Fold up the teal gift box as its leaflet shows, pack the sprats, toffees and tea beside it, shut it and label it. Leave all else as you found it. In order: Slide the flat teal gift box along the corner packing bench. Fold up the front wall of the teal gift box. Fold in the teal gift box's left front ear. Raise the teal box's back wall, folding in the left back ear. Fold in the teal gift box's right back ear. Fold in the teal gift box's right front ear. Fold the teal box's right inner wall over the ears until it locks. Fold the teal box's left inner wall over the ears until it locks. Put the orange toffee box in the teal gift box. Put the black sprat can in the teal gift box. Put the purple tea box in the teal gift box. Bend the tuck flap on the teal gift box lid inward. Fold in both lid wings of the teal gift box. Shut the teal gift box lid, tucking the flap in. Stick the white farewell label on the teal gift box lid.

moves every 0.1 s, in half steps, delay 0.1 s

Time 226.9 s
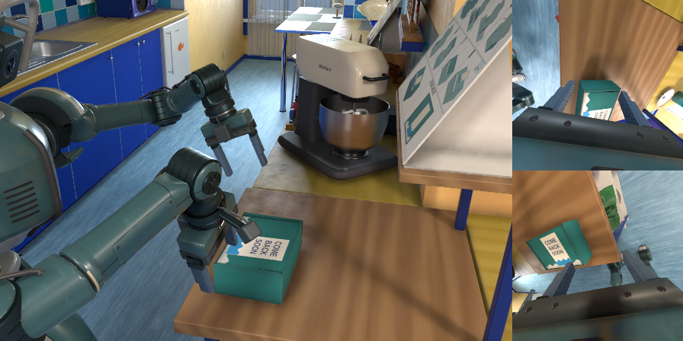C525 R483628429512594533462535414088e427599359 L493626519539591488588459475080e436610581

hold
hold
hold
hold
hold
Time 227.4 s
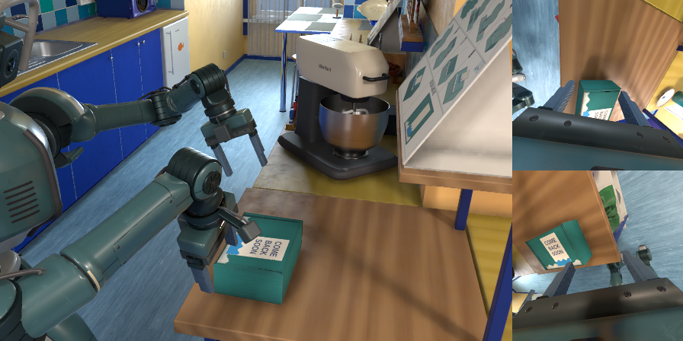C525 R483628429512594533462535414088e427599359 L493626519539591488588459475080e436610581

hold
hold
hold
hold
hold
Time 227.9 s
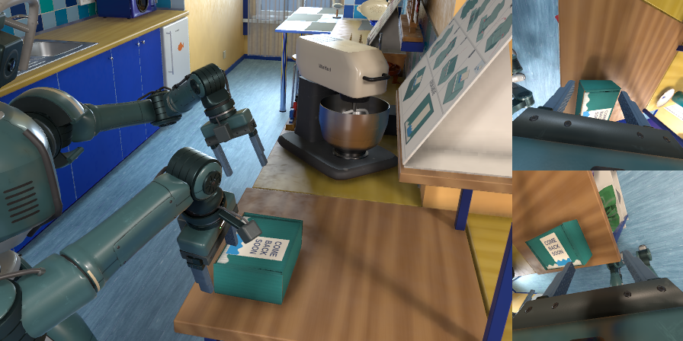C525 R483628429512594533462535414088e427599359 L493626519539591488588459475080e436610581

done
